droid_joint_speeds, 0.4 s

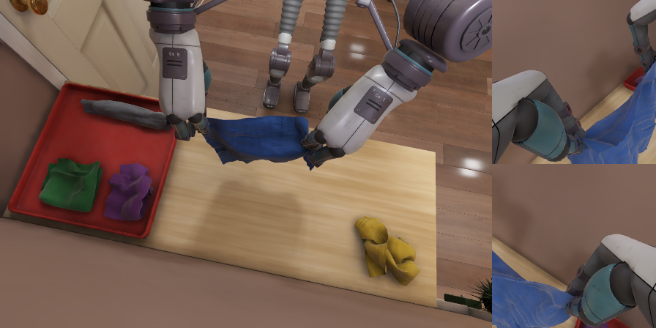R joints 132 62 -90 109 71 -69 50, 775 -279 304, 4 5 -100, 100 4 5, 0, tips 20 51 153, 31 64 155, 6 59 153. L joints 139 31 -100 100 81 -54 57, 783 -69 312, -3 -18 -98, -92 38 -4, 0, tips 20 -48 154, 30 -62 155, 10 -62 155. Torso joints 398. Base. Camera 980 -177 765, -29 -1 -96, -14 99 3

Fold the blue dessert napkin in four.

[0.02, -0.02, 0.00, 0.00, -0.03, -0.07, 0.00, 1.00, 0.000, 0.000, 0.000, 0.000, 0.000, 0.000, 0.000, 0.000, 0.000, 0.00, 0.00, -0.01, 0.01, -0.03, -0.02, 0.04, 1.00, 0.000, 0.000, 0.000, 0.000, 0.000, 0.000, 0.000, 0.000, 0.000, 0.000, 0.000, 0.000, 0.000]
